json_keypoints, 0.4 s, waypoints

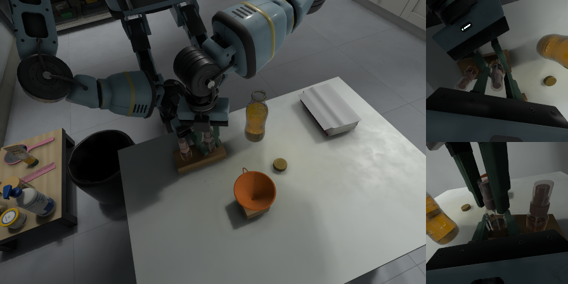R 523 -20 47, 95 24 -21, 25 -97 1, 32. L 518 -20 91, -1 0 -100, 44 90 0, 34. Base. Camera 862 -95 565, -56 14 -82, 35 93 -8
{"right": {"points": [409.1, -48.4, 72.7, 516.4, 5.6, 47.2, 529.3, -44.9, 47.5]}, "left": {"points": [519.5, -20.6, 210.6, 530.0, 3.9, 90.5, 506.1, -44.3, 90.6]}, "base": [0.0, 0.0, 0.000]}

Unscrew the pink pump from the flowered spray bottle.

{"right": {"points": [409.2, -48.3, 72.0, 517.5, 1.8, 46.5, 528.4, -41.1, 46.8]}, "left": {"points": [518.3, -20.6, 210.8, 525.8, -4.0, 90.8, 510.0, -36.2, 90.7]}, "base": [-0.2, 0.1, 0.000]}
